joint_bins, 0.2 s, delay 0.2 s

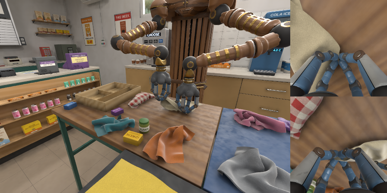R joints 24 70 -104 106 66 -83 -4, 546 32 74, 0 0 -100, 0 100 0, 5, tips 0 -12 176, 10 -1 173, -1 13 175, -14 0 175. L joints 54 72 -119 117 59 -75 -20, 515 194 17, 0 0 -100, 4 100 0, 9, tips 0 15 177, 14 0 176, 0 -13 176, -13 1 176. Torso joints 434. Base. Camera 1256 401 391, -77 -53 -36, -56 83 -2

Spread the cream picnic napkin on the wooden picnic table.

130 130 130 133 129 125 130 0 128 128 128 128 128 128 128 128 128 128 128 128 129 131 131 132 131 125 129 0 128 128 128 128 128 128 128 128 128 128 128 128 128 128 128 128
